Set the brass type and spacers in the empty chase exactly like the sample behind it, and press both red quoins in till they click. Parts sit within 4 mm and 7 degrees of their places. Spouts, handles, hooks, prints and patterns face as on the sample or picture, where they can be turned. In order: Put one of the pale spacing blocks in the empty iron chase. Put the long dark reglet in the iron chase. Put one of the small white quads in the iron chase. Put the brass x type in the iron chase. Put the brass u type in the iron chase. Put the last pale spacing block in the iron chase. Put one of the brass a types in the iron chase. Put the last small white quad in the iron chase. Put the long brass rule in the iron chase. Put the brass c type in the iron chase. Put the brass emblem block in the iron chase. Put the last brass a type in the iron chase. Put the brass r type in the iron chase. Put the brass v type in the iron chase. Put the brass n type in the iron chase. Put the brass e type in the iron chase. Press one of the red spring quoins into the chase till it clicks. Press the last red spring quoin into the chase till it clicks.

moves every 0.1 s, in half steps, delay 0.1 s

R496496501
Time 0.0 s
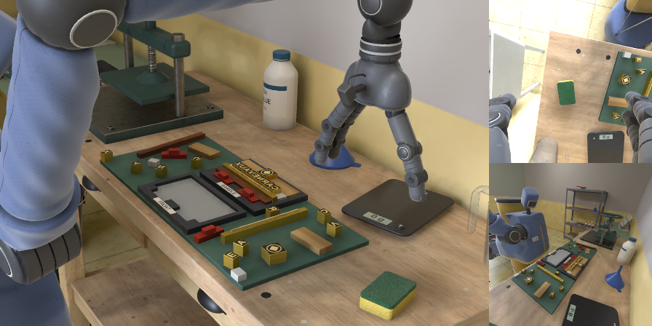C525 R547616501501600501435500576153t500408677i515590678m485590678e449539447

B498503503
B492510510
R494496501 B484519520
B475528531
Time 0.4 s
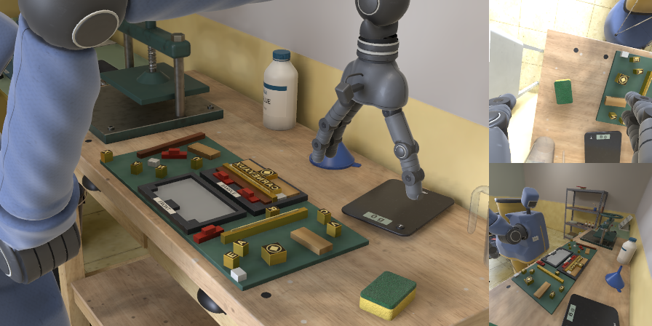C525 R544616507500600501433499574153t500408677i515590678m485590678e447539451

B468536540
B462542546
B458547551
B456549554
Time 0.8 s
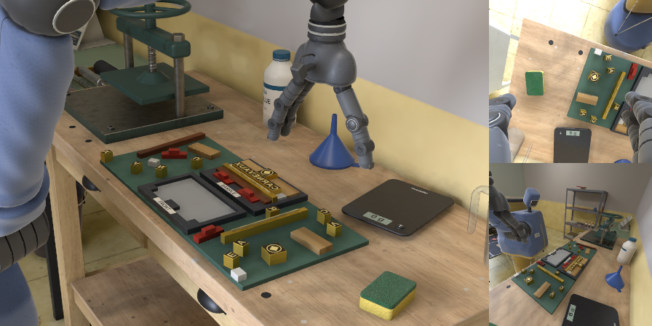C525 R525616533500600501424500565153t500408677i515590678m485590678e436539466

B455550555
B456549553
B459546550
B465540544
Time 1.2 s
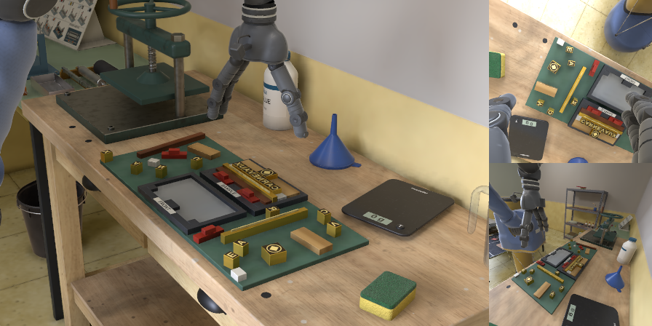C525 R498616562500600501415500552153t500408677i515590678m485590678e421539481

B471533536
B479524526
B487515516
hold
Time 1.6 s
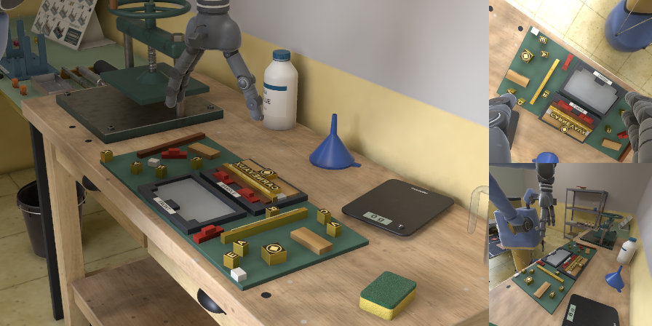C525 R482616575500600501411500545153t500408677i515590678m485590678e412539489

hold
hold
hold
hold
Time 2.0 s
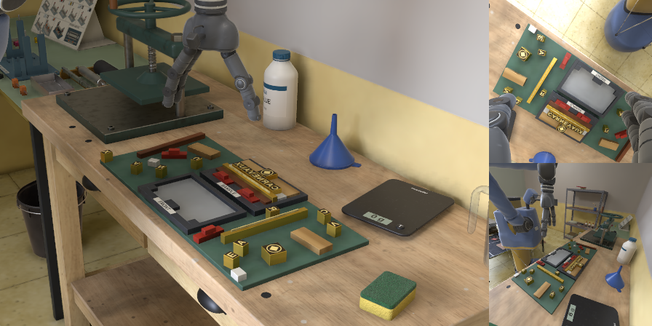C525 R482617575500600501411499545153t500408677i515590678m485590678e412539489

hold
hold
hold
hold
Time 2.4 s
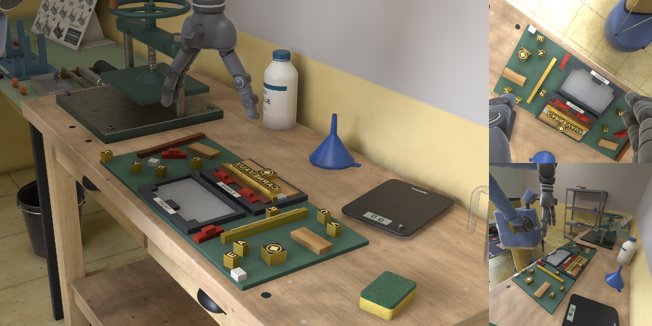C525 R482616575500600501411500545153t500408677i515590678m485590678e412539489

R496496499
hold
hold
hold
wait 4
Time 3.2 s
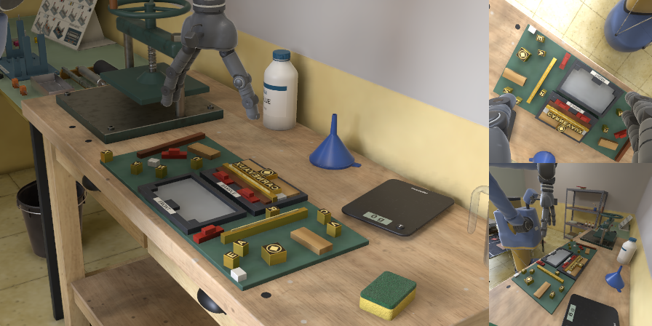C525 R482616575500600501411500545153t500408677i515590678m485590678e412539489

R500498498500498500500t500506500i500494500m500494500
R503502497500496500500t500512500i500488500m500488500
R511510495500492500500t500511500i500489500m500489500
R517516492500486500500t500509499i500490499m500490499
R521520491500482500500t500507499i500490499m500490499
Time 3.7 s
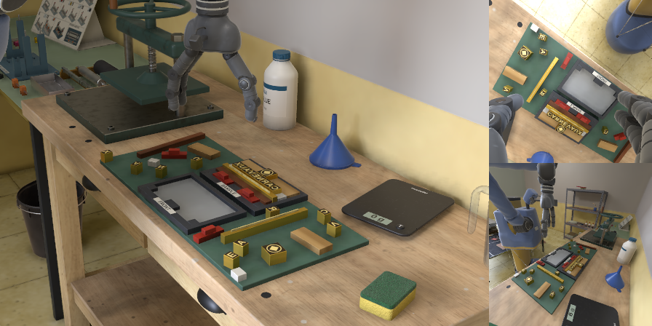C525 R484618574500600501408499540133t500421677i515577678m485577678e413540489

R523520491500482498500t500506500i500489500m500489500e505502505
R524522490500482498500t500506500i500488500m500488500e503500505
R523520491500482498500t500507500i500488500m500488500
R524522490500480500500t500508500i500488500m500488500
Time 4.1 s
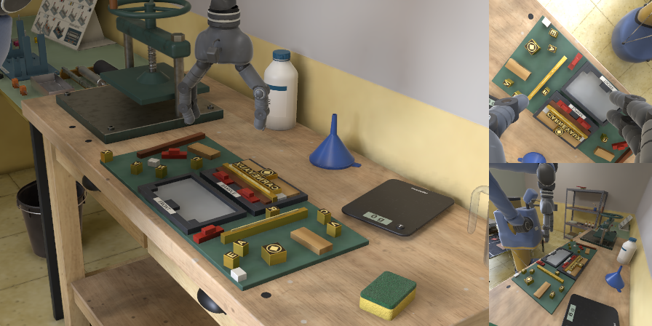C525 R490623573500600501404500527110t500430677i515562678m485562678e414540490

R526524490500480500500t500508500i500488500m500488500
R524526490502482498500t500508500i500488500m500488500
R523524491502482498500t500509500i500488495m500488495
R523524491500482500500t500510500i500488489m500488489
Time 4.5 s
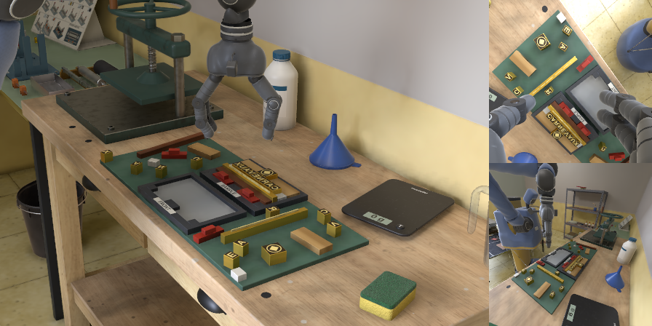C525 R496629571500600501401500513085t500440677i515547677m485547677e417542489

R525524492500482500500t500510500i500487483m500487483
R525526492500482498500t500510499i500489487m500489487
R524528490500480498500t500512492i500496493m500496493
R524528488500480498500t500512487i500497498m500497498
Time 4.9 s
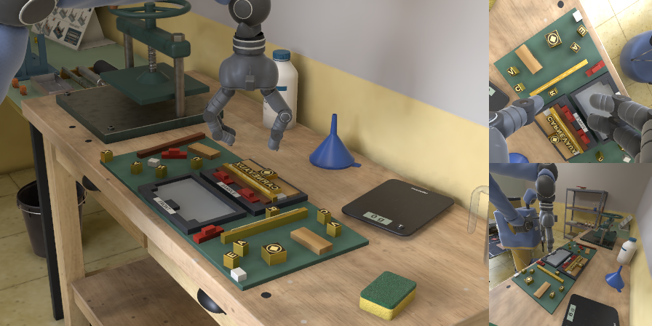C525 R502635569500600501400500500057t500453675i515532660m485532660e421544490

R524528490500482500500t500512484i500497500m500497500
R524528490500482500500t500511489i500497500m500497500
R524530490500482498500t500506500i500497499m500497499
R523530491500482498500t500495504i500499500m500499500
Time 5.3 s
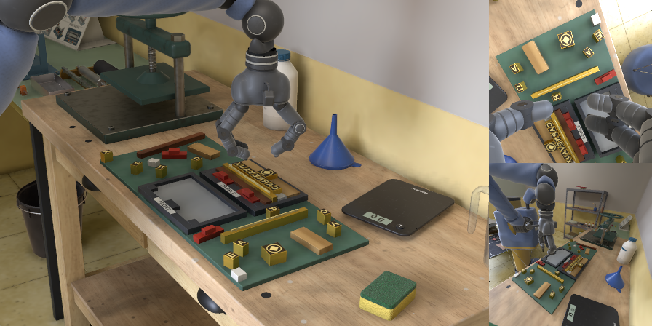C525 R507642568500600500401500486040t500468660i515530660m485530660e425546491

R523530491500482498500t500499499
R524532490500482500500t500501496
R525532492502480500500t500504496
R525534492502480500500
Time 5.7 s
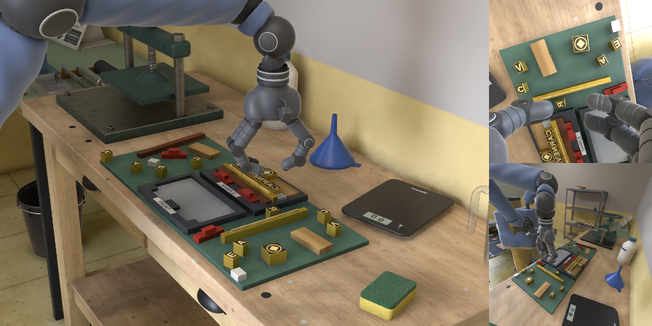C525 R513649566500600500404500473040t500467659i515529660m485529660e429548492

R524534490500482498500t500502500e532528497
R524534490500482498500e534528498
R524534490500482498500t500501500e531524501
R524534490500482498500
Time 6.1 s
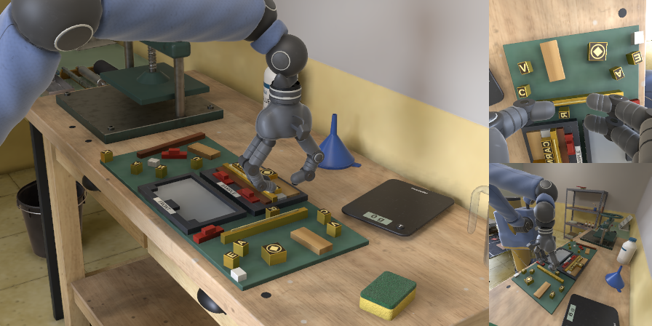C525 R519657564500600500408500460039t500469659i515529660m485529660e434553492

R523536491500482500500
R523536491500482500500
R524536490500480500500
R523534491500482498500
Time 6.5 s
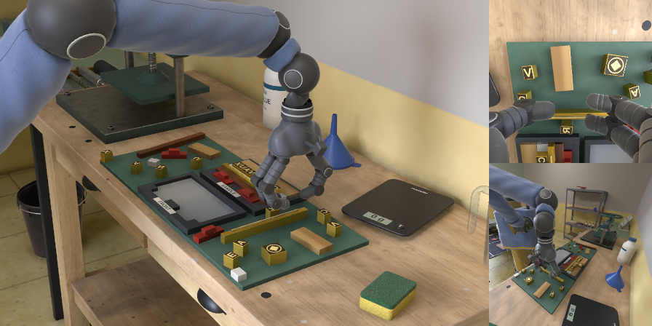C525 R524665563499600500415499448038t500469659i515529660m485529660e438556494

R521532491502484498500
R515524493502488498500
R511516495500490500500
R506506499
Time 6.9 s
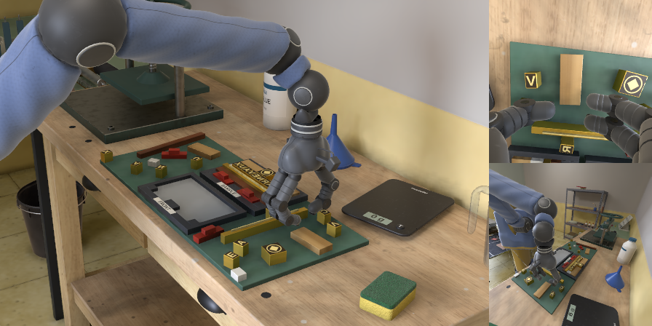C525 R528672561500600500420500440038t500469659i515529660m485529660e441558494

R502502500
R498500498
R496500499
R496500499
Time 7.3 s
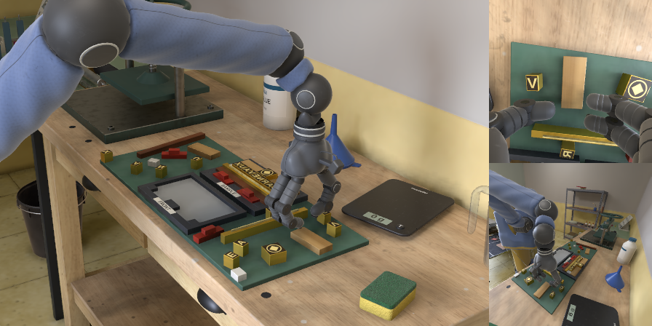C525 R529673561500600500420500439038t500469659i515529660m485529660e442558494

hold
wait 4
R496494499
R496492499
hold
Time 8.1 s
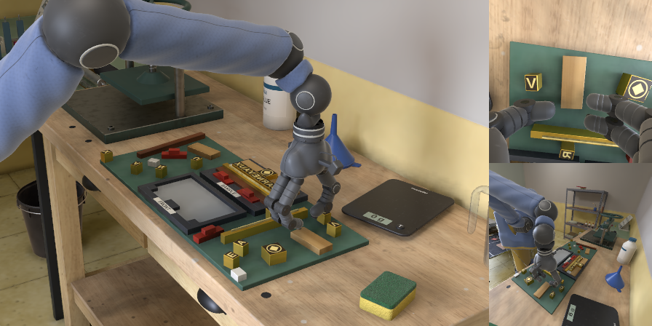C525 R529673561500600500420500439038t500469659i515529660m485529660e441558494

hold
hold
R494510499
R492524500
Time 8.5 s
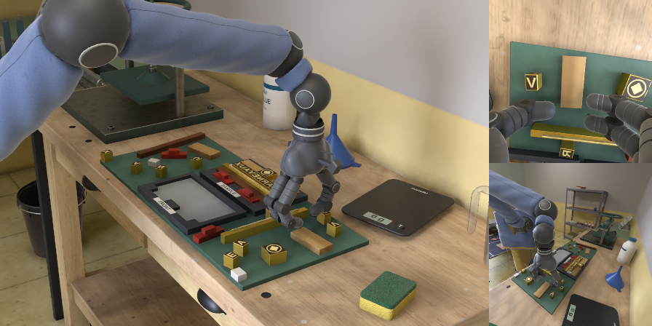C525 R529672561500600500420500439038t500469659i515529660m485529660e441558494

R494532499
R496530499t500504500i500496500m500496500
R496522499t500505500i500495500m500495500
R496512499i500495500m500495500
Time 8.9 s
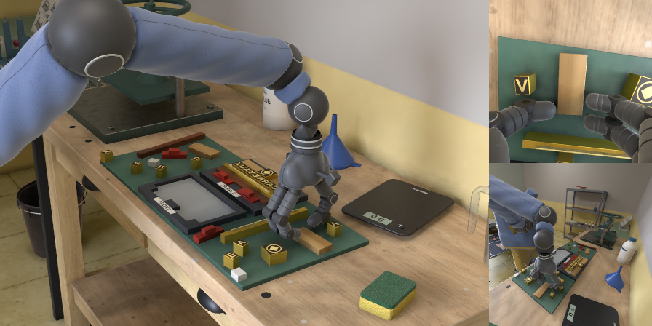C525 R528680561500600500420500439033t500472659i515527660m485527660e444562492

Rt500503500i500495500m500495500
Rt500498500i500499500m500499500
Rt500501499i500498499m500498499
R498496498
R498492498t500503499i500497499m500497499
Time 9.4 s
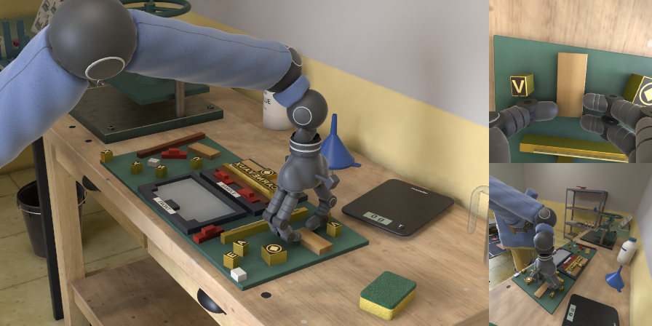C525 R528680561500600500420500439030t500472658i515524660m485524660e444562492

R498490498t500503499
Rt500503499
Rt500504498i500497499m500497499
Rt500505498
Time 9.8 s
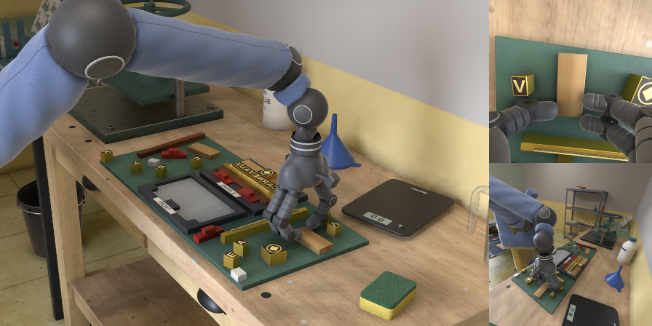C525 R528679561500600500420500439029t500473658i515523660m485523660e444562492

Ri500496499m500496499
hold
R496490501t500506497i500495498m500495498
R496482501
R498464500t500508497i500494498m500494498
R496450501
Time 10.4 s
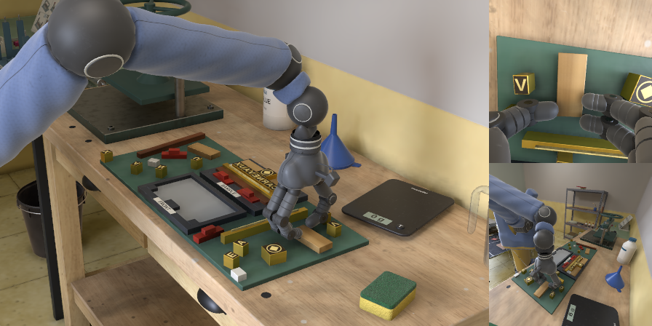C525 R528678561500600500420500439028t500473659i515523660m485523660e443560493

R481450515
R462460533t500509496i500492497m500492497e501502496
R436470560500502500500e512516489
R412476582500504500500t500510495i500491496m500491496
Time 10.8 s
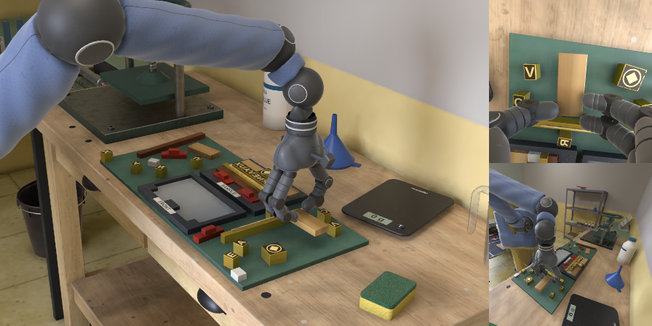C525 R523669566500600500420500440028t500473659i515523661m485523660e441559492

R397480595500504500500
R392482601t500511495
R392492601500504502500
R392500601t500512494i500490496m500490496
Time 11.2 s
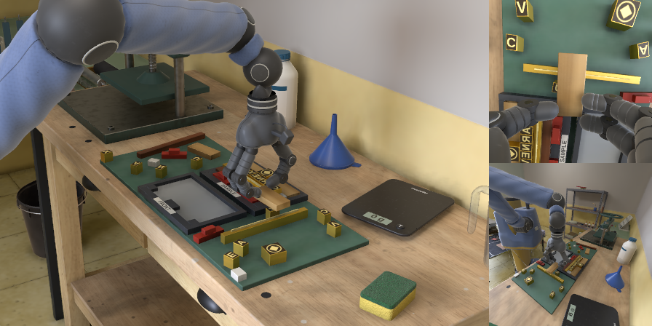C525 R502665586501600500419501442028t500473659i515523661m485523660e440556496

R392508601503504503500
R394514600t500513493i500489495m500489495
R398518593503504503500
R407522587t500514493i500488495m500488495e543528546
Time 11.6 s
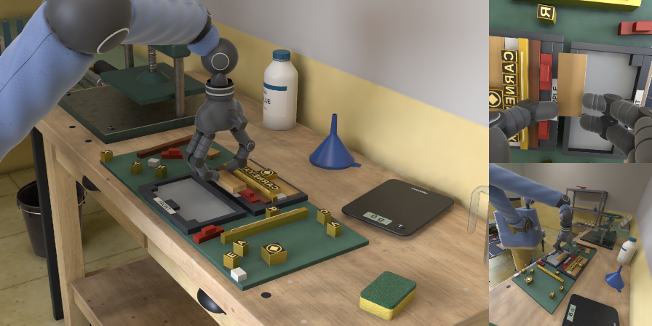C525 R481668606501600500417500444028t500473659i515523661m485523661e443555506

R423518569e545536537
R446516549502502502500t500515492i500487494m500487494
R465508528
R481500515t500516492
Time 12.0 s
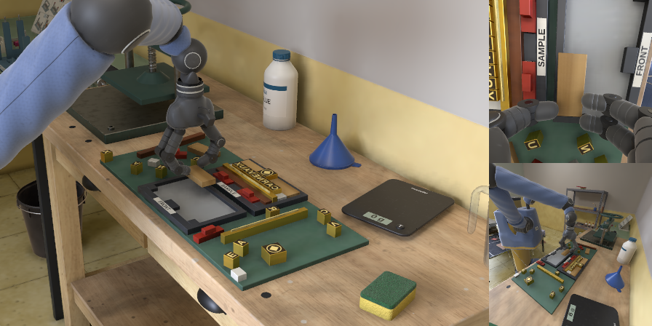C525 R467672619500600500416500445028t500473659i515523661m485523661e448559513

R491500504
R496502501t500517490i500486493m500486493
hold
hold
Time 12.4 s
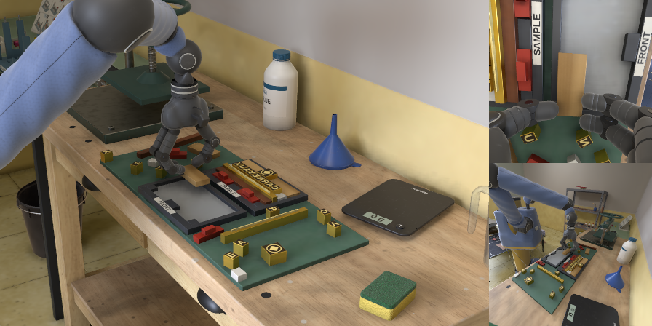C525 R466672620500600501416500445028t500473659i515523661m485523661e448559514

hold
R496504499
R493514497
R495518497
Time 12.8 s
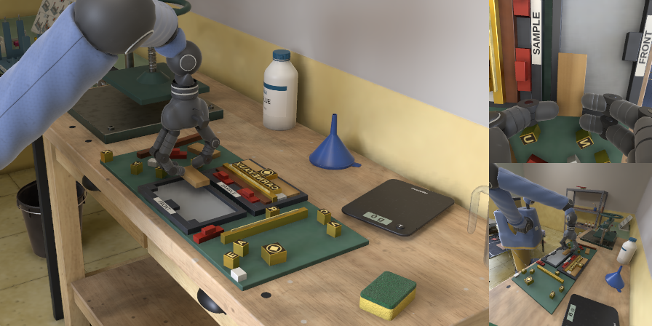C525 R465674620500600501416500445028t500473659i515523661m485523661e449560514

R498518498
R498514502
R497508505
R497502507
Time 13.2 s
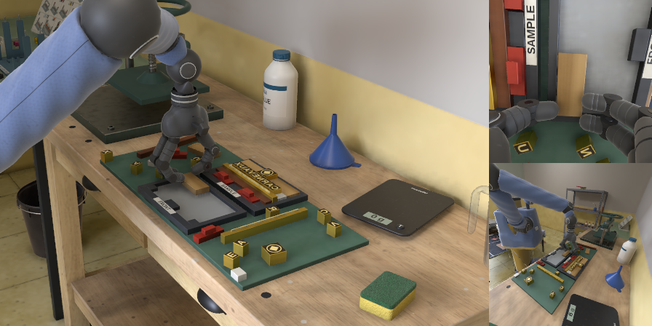C525 R466678621500600501416500445028t500473659i515523661m485523661e450561514

R499500506
hold
R498498502500500500500
hold
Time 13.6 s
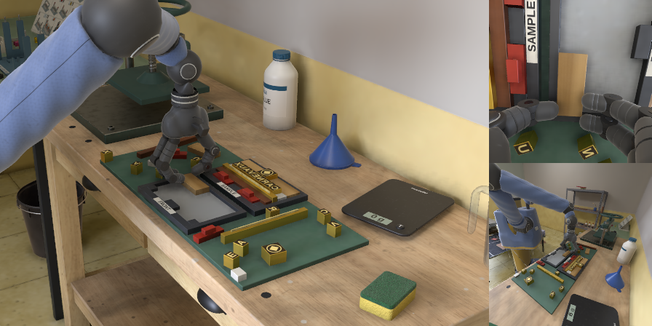C525 R466678621500600500416500446028t500473659i515523661m485523661e451561516

hold
Rt500509496i500493497m500493497
Rt500499500i500499500m500499500
Rt500498500i500501500m500501500
Rt500499500
R498492500t500498500i500502500m500502500
R498484500t500497500i500503500m500503500
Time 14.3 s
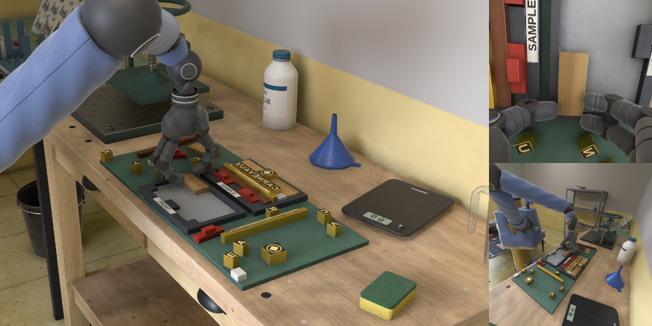C525 R466678622500600500416500445030t500472659i515525661m485525661e450561516

R497472503500504500500t500496500i500506500m500505500
R492462512500512500500t500506499i500495499m500495499
R487462542500532498500t500505499i500496499m500496499
R480466574500556498500t500509497i500492497m500492497
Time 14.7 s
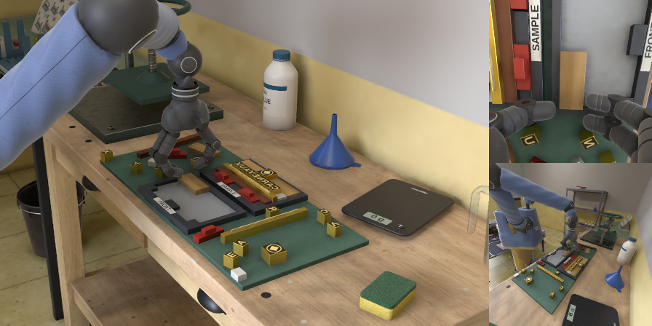C525 R465673624500600500413500451031t500473659i515526660m485525661e448558519

R474474602498574500500t500501500i500499500m500499500
R470480613500584500500t500504498i500496498m500496498
R469490616500588500500t500501501i500499501m500499501
R469498614502590498500t500503499i500496499m500496499
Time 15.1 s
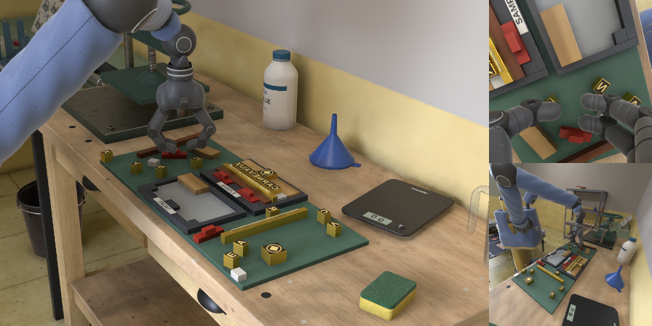C525 R460668645500600499400500503021t500478657i515521659m485521659e447556541

R470508611502588500500t500499501i500501501m500501501
R471516607502582500500t500499501i500500501m500501501e514532599
R477518587502568500500i500501501e527548582
R482514566502552500500t500500501e532552560
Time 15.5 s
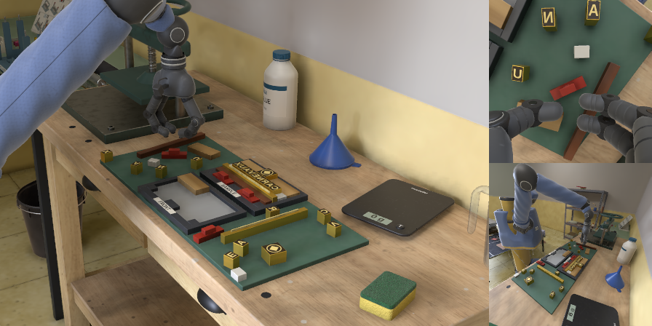C525 R454670668500600499419501559020t500478658i515520660m485520660e449561562

R490508537502532500500e522538534
R494502518502516500500
R495500505
R496500501
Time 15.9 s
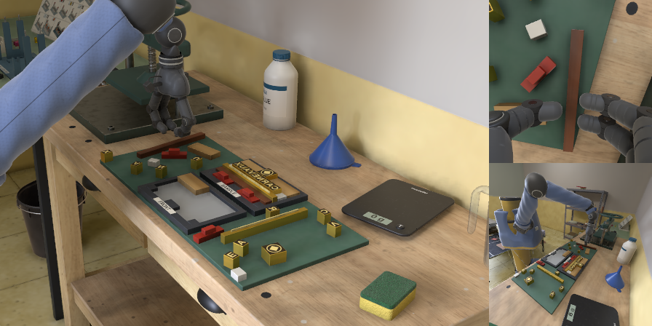C525 R453672675500600500433500575020t500478659i515521660m485521660e451565567

R498502498
hold
hold
hold
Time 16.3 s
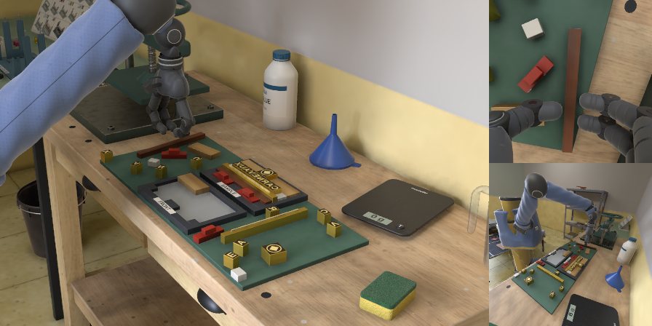C525 R453673675500600500433500574020t500478659i515521660m485521660e451566567

R496508501
R496522501
R498530498
R498526498t500504500i500496500m500496500
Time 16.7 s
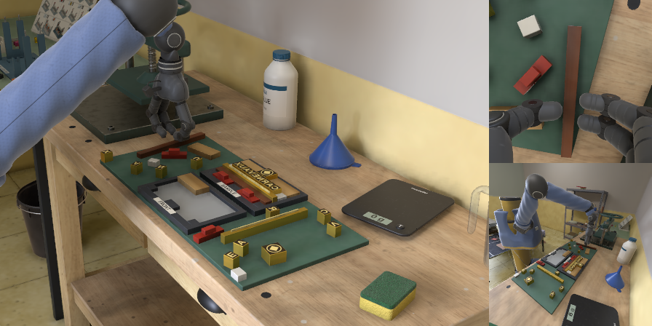C525 R453677676500600500433500574020t500478659i515521660m485521660e452567567

R498518498t500505500i500495500m500495500
R496510499t500505500i500495500m500495500
R496504499t500504500i500495500m500495500
Rt500500499i500499499m500499499
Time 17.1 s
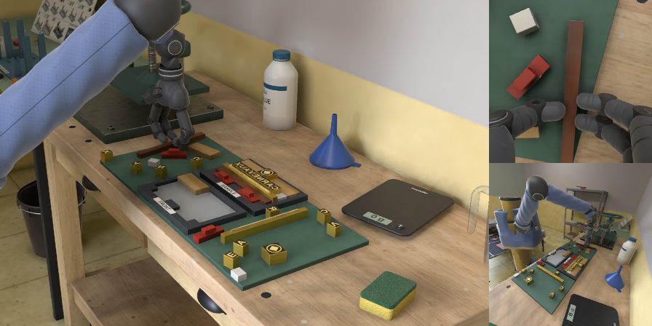C525 R452680676500600500433500574012t500482659i515516660m485516661e453569568

R498500498t500501498m500498498
R498498498
R498494498t500503499i500498499m500498499
R498492498
Rt500502500i500498500
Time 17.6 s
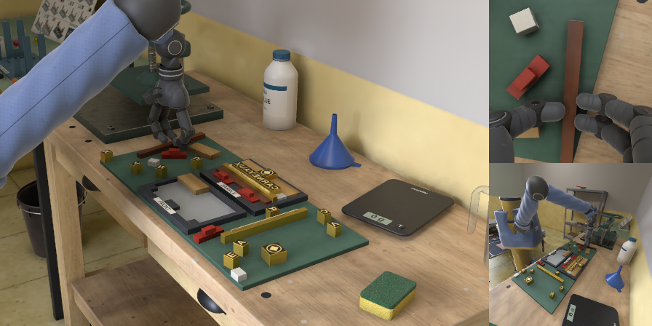C525 R453680676500600500433500574012t500482658i515516659m485516659e453568568

Rt500502499i500498500m500498500
Rt500503499m500497500
Ri500497499m500497499
R498496498t500504498i500496499m500496499
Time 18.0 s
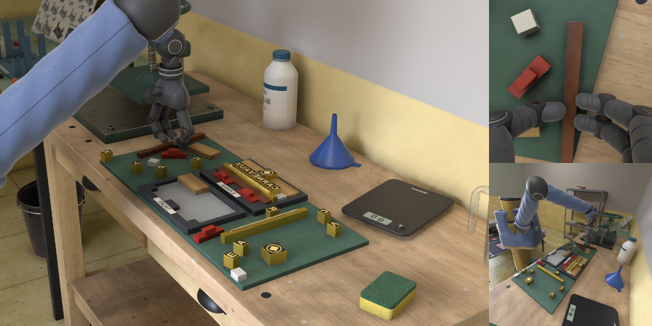C525 R453679676500600500433500574011t500482658i515516660m485516660e453568568

R498490498t500505497i500496498m500496498
R498482498t500506497i500495498m500495498
R496464501
R497450497t500507497m500494498
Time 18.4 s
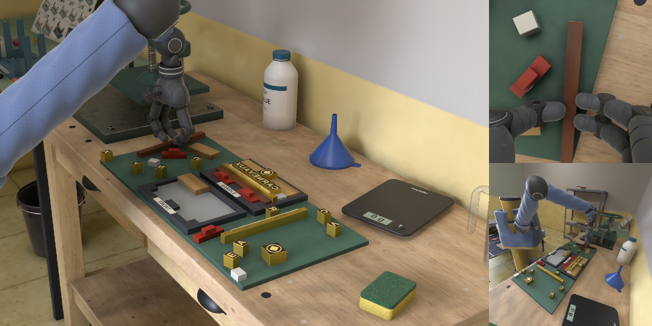C525 R453678675500600500433500574011t500482659i515516660m485515660e453568567

R501450477500490500500t500508496i500494497
R505462452500476500500
R511470413500458500500t500509495i500493497m500493497e514492417
R514472382500444500500
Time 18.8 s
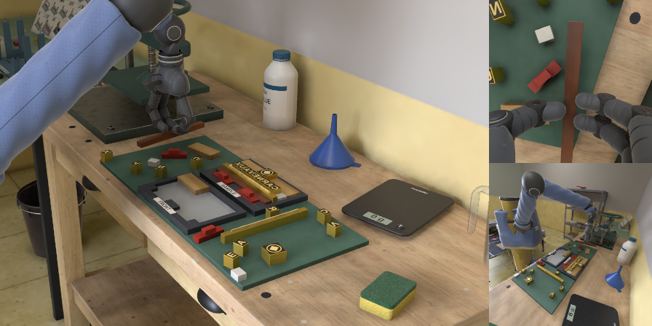C525 R454669669500600500425500566011t500482659i515516660m485515661e451563556

R518476363500434498500t500510494i500492496m500492496
R517482359500432498500
R517490361500430498500
R517496361498432500500e515530367
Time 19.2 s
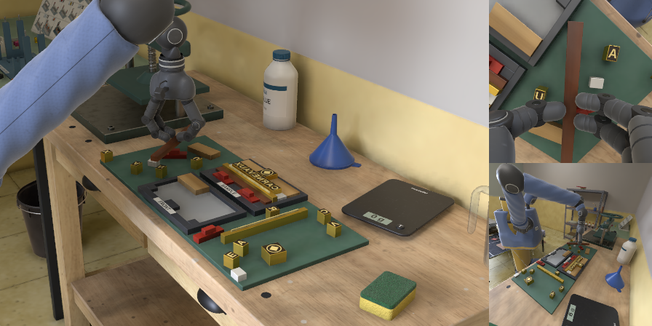C525 R457665641501600502403500525011t500482659i515516660m485515661e454563527

R516504363498434498500
R517510369498436498500
R515514378498440498500
R513516386498444498500
